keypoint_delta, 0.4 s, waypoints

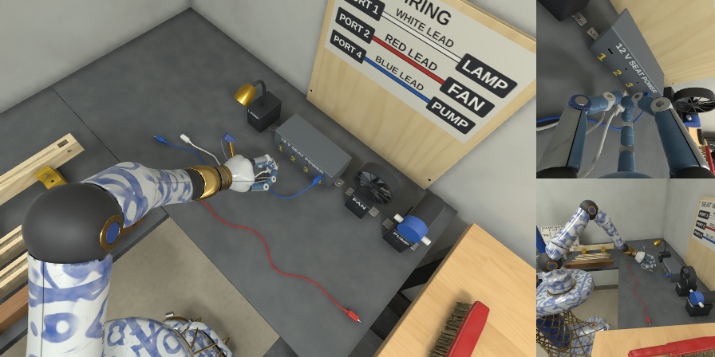R 39 745 405, 75 48 46, 66 -41 -63, 5, tips 0 -14 144, 1 0 139, -12 10 145. Base. Camera 826, 4 90 44, 100 -4 0

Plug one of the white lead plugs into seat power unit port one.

R502530531457502543489487534t499528480i483491485m530472468 B500500500
